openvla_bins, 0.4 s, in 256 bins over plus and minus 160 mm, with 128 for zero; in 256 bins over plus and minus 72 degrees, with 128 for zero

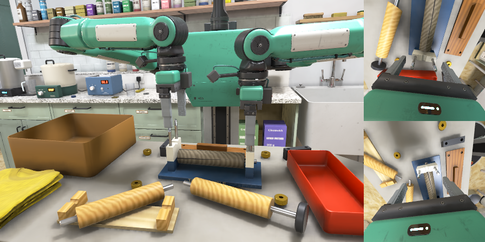R -16 -11 644, 6 96 28, 31 -29 91, 98. L 171 29 616, 5 96 29, 28 -29 91, 97. Base. Camera 334, -5 -96 -29

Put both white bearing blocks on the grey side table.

121 152 146 128 126 128 227 128 128 128 128 128 128 226 128 128 128
